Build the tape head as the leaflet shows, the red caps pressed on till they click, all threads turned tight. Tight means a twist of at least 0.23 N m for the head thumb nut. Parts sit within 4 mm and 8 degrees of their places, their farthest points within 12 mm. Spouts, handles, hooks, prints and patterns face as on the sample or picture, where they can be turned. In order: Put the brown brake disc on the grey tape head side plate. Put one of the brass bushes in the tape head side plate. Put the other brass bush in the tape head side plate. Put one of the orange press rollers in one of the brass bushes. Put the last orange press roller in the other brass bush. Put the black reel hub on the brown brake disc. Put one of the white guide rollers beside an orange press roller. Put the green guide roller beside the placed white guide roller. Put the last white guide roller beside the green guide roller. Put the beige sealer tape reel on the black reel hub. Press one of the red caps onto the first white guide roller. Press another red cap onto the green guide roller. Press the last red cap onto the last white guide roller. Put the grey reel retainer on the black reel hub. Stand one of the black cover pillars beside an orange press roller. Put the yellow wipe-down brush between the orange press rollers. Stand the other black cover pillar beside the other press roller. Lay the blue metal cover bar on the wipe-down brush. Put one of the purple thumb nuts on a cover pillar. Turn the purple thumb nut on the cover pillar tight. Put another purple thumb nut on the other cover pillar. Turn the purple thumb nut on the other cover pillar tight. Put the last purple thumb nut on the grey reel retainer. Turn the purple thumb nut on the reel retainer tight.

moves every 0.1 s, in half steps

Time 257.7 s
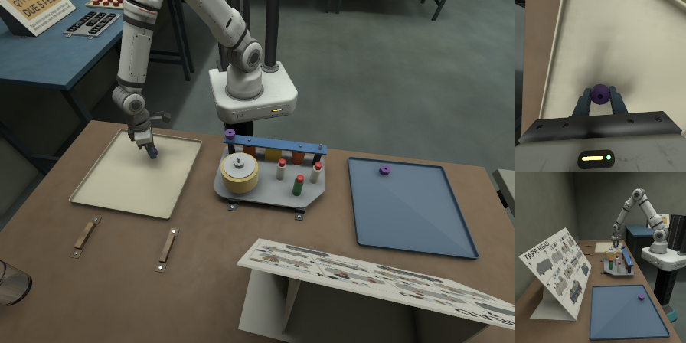C553 R407676400499600500532500405032e444542438

R500464500
R500438500
R500418500
R504402499
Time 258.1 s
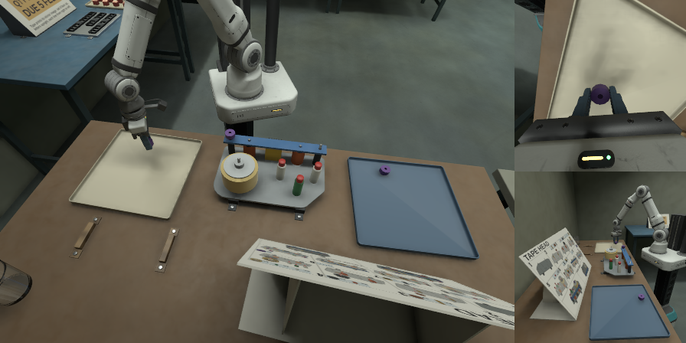C553 R407662400499600500532500405032e450537444

R513398499502496499500
R542412496502486499500
R576434493500476500500
R598460492500468500500
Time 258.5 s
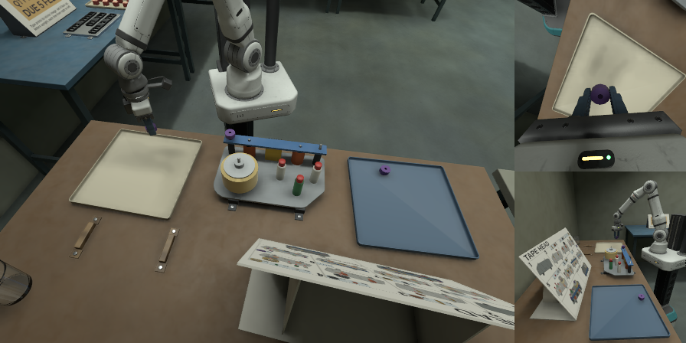C553 R418645399499600500543501410032e463529453

R607476492500464498500
R609488491500464498500
R609492491500464498500
R611494491500464500500
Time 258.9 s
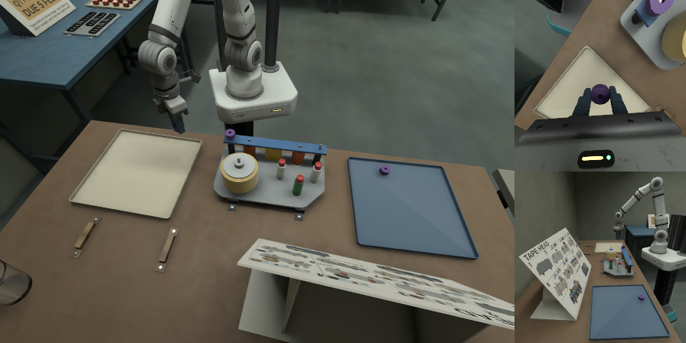C553 R441642397499600500565501424032e475526459

R611494491500464498500
R611494489499464498500
R611496489499464498500
R611496491500464498500
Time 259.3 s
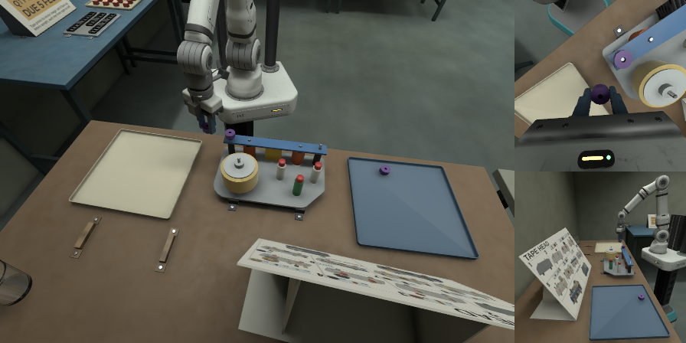C553 R462641395499600500581501441032e482524464

R611494491500464498500
R611494489500464498500
R613496492500464498500
R613496490500464498500
